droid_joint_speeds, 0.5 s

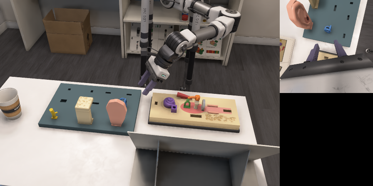R joints -51 89 84 95 77 65 24, 824 -79 121, 22 -51 -83, -91 -40 1, 50. Torso joints 521. Base. Camera 1654 15 813, -75 -10 -65, -13 99 0

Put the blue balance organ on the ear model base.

[0.41, -0.09, -0.05, -0.47, -0.19, 0.24, 0.72, 0.55, 0.000, 0.000, 0.000, 0.000]
